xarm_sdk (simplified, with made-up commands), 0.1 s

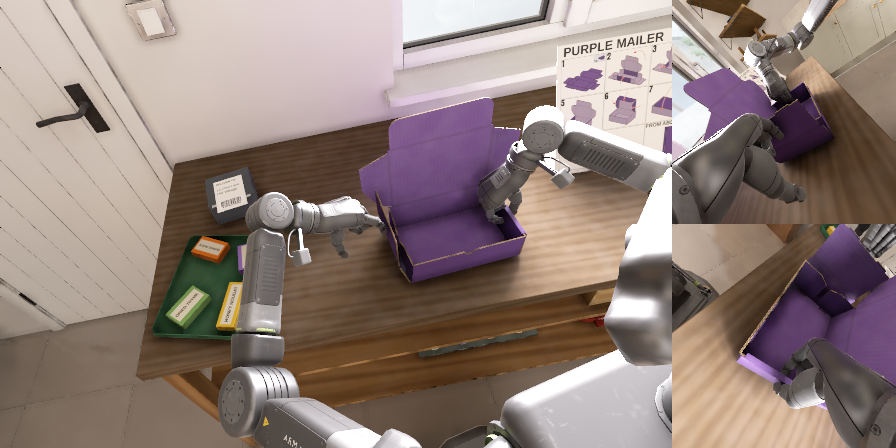R 506 -188 46, -4 -29 -95, 15 94 -30, 0, tips 16 38 124, 17 56 123, 7 45 63, -10 43 56, -22 42 51. L 541 130 101, 0 -33 -94, 0 94 -33, 57, tips 15 4 124, 15 -92 126, 6 -44 75, -10 -40 66, -21 -39 60. Base. Camera 37 274 770, 65 -12 -75, -33 -93 -14
right.set_servo_cartesian([506.3, -187.7, 46.0, -162.7, 0.2, 170.9])
right.set_gripper_position(0)
right.move_thumb(16.2, 37.8, 123.9)
right.move_index(17.0, 55.7, 122.6)
right.move_middle(6.8, 44.8, 63.0)
right.move_ring(-9.8, 42.8, 56.3)
right.move_little(-22.1, 41.6, 50.8)
left.set_servo_cartesian([541.0, 130.5, 100.8, -160.6, 0.1, -179.8])
left.set_gripper_position(504)
left.move_thumb(15.2, 4.0, 124.5)
left.move_index(14.6, -92.0, 125.6)
left.move_middle(6.1, -43.8, 74.5)
left.move_ring(-10.4, -40.2, 66.0)
left.move_little(-21.5, -39.3, 59.8)
base.move(0.0, 0.0, 0.0)

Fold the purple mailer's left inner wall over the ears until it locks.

right.set_servo_cartesian([505.4, -188.8, 38.3, -161.8, -0.2, 170.9])
right.move_thumb(22.2, 77.6, 100.0)
right.move_index(20.6, 33.5, 112.5)
right.move_middle(6.6, 44.6, 63.6)
right.move_ring(-10.0, 42.1, 56.9)
right.move_little(-21.3, 41.6, 51.0)
left.set_servo_cartesian([538.5, 103.8, 99.2, -155.7, 0.3, -181.2])
left.set_gripper_position(454)
left.move_thumb(15.2, -1.0, 124.5)
left.move_index(15.5, -88.5, 125.4)
left.move_middle(6.0, -43.9, 74.7)
left.move_ring(-10.4, -40.3, 65.9)
left.move_little(-21.1, -39.3, 59.6)
